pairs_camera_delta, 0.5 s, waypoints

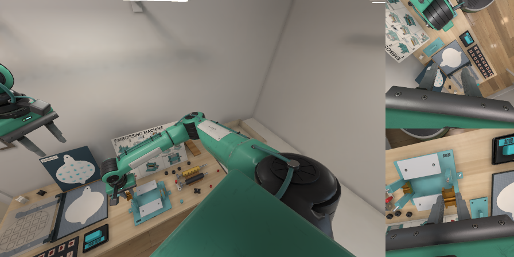R -309 317 656, 0 75 66, -91 28 -32, 23. L -422 50 405, 0 75 66, -35 62 -70, 47. Base. Camera 841, 0 -75 -66

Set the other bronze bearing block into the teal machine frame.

R: position x=+1 y=+29 z=+24 rotation rx=+0.1 ry=-0.3 rz=+0.0 grip=-23 | L: position x=+0 y=+0 z=+0 | base forward=+0 left=+0 turn_left=+0.0
